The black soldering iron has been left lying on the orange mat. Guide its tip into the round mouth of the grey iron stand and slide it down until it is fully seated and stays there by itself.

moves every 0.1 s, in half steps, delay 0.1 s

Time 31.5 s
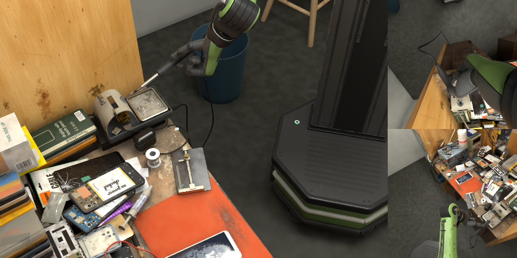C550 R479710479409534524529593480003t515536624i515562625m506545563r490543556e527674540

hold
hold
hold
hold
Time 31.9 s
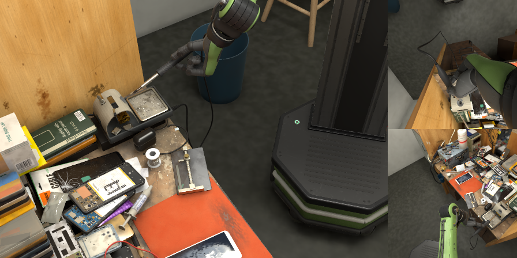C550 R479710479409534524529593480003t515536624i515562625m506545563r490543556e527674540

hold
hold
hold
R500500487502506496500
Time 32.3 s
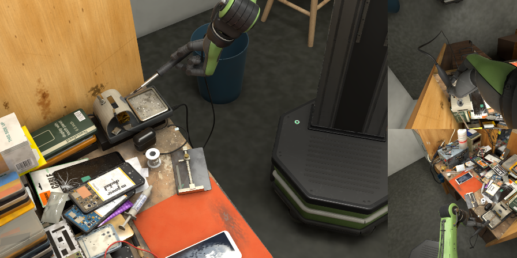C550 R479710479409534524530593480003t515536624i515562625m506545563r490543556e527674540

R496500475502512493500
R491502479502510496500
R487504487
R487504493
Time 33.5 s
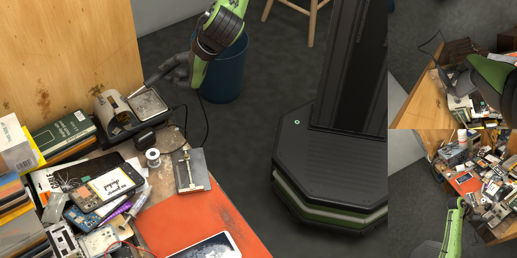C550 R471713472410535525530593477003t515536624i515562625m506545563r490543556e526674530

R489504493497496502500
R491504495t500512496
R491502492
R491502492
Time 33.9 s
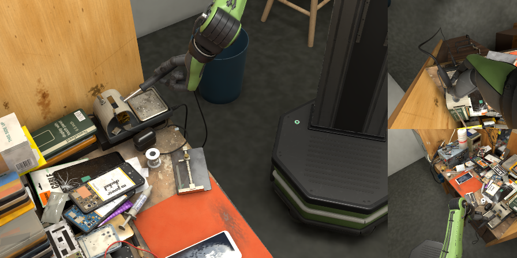C550 R468714470409535524529593477003t515536624i515562625m506545563r490543556e525673529

R492502493
R491500492502502499500
R493500491503504498500
R495500494503504498500
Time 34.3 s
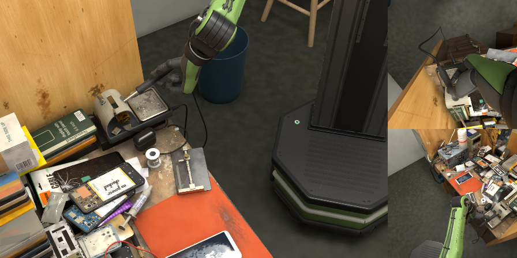C550 R466714468410536526530593477003t515536624i515562625m506545563r490543556e525673526

hold
hold
hold
hold
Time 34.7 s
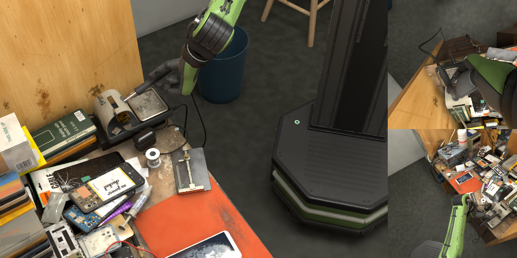C550 R466714468411536527530593478003t515536624i515562625m506545563r490543556e525673525

R498498494502502499500
R493496488505504496500
R486496483508508494500
R483498482507510492500
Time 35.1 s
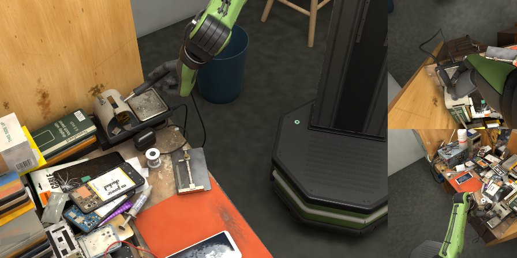C550 R465714466413538531533592479003t515536624i515562625m506545563r490543556e524672519

R483500482505508493500
R483502485505506493500
R486502488502504496500
R488504492
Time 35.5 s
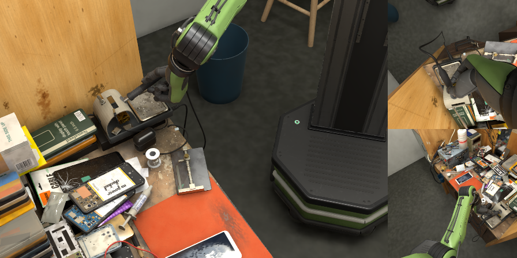C550 R461714463416541536536591480003t515536624i515562625m506545563r490543556e523670511

R491504495499502498500
R491502495
R493502495
R496502498
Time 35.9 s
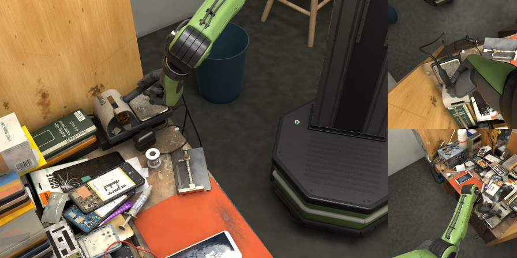C550 R459715462417541537536591480003t515536624i515562625m506545563r490543556e522669509

hold
hold
hold
hold
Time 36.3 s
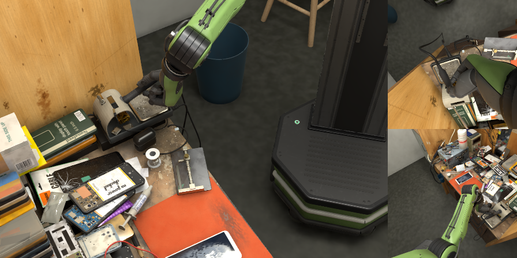C550 R459715462417541537536591480003t515536624i515562625m506545563r490543556e522669509

R499500498
hold
hold
hold
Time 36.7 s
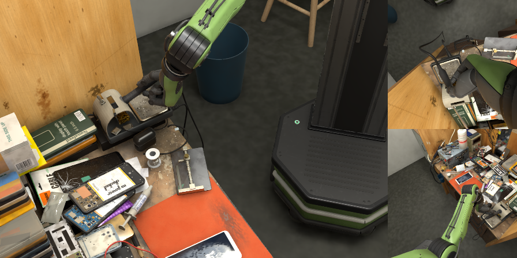C550 R459715462417541537536591480003t515536624i515562625m506545563r490543556e522668509

hold
hold
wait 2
R499502498t500510497i502489497
Rt500504499i501496499
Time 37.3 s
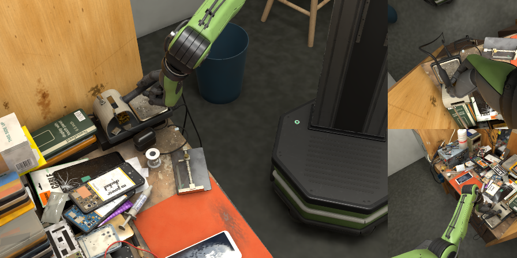C550 R459715462417541537536591480003t515536624i515562625m506545563r490543556e522668508

Rt500499500i500501500
Rt500498500i500502500
Rt500497500i500503500
Rt500492500i500506500m500500502r500499501
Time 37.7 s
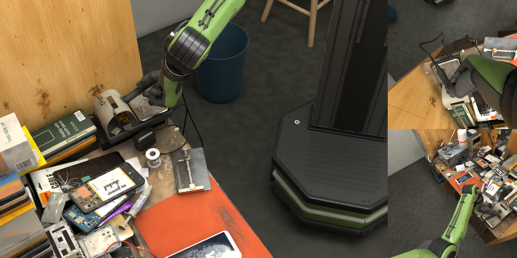C550 R459716462417542537536591479006t516534624i516564625m506545563r490543556e522668508

Rt499490500i499506500m500499505r500499505
Rm500500506r500498506
Rm500500506r500498506
Rt500498500r500499505
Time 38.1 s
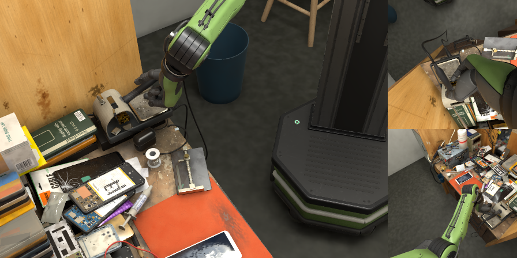C550 R459716462417542537536591480018t515524624i515570625m506545568r490541562e522668508

Rt500496500i500502500
R506496498t500493500i500506500m500500502
R513492494
R525488490499500498500m500500502
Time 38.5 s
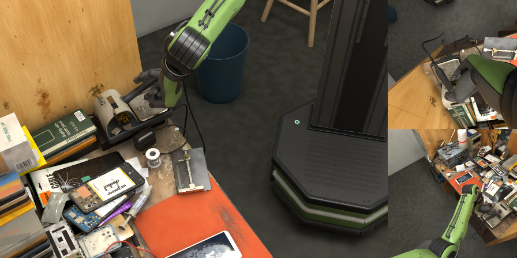C550 R460715462417542537537591479027t515518624i515576625m506545572r490540565e523669508

R534482485498500497500m500499502
R543472481498500497500
R552462479495498497500
R561454477487494503500
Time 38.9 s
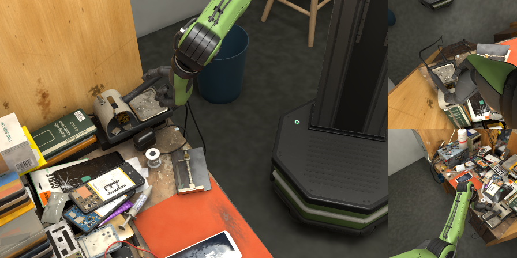C550 R468710458418544535539590478028t515517624i515577625m506544574r490540565e525671508

R562448479478488507500
R553452483476488509500
R540464489481490508500
R521480494488494504500
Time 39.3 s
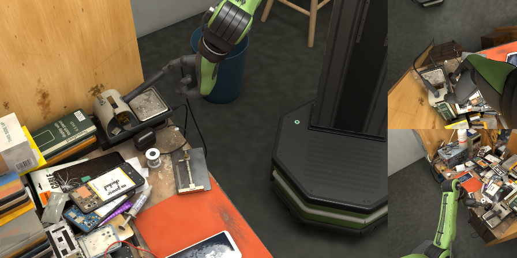C550 R480700453413545521536587467028t515517624i515577625m506544574r490540565e529675514

hold
hold
hold
hold
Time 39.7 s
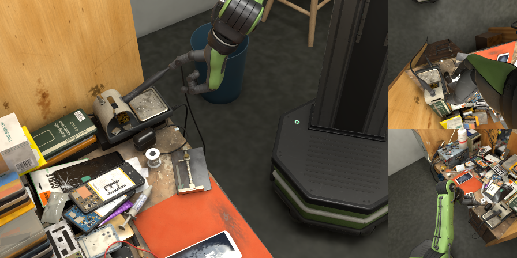C550 R482698452412544518536586464028t515517624i515577625m506544574r490540565e529675515

hold
hold
hold
hold
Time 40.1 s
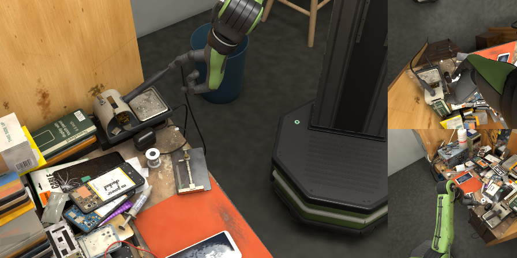C550 R482698452412544519536586465028t515517624i515577625m506544574r490540565e529675515

hold
hold
hold
hold
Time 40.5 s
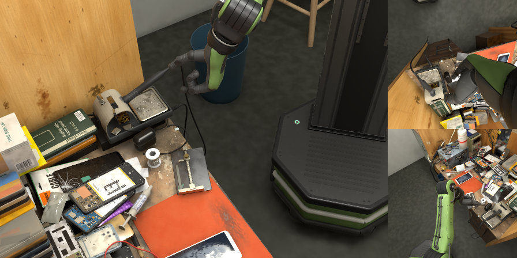C550 R482698452412544519536586465028t515517624i515577625m506544574r490540565e529675515

done
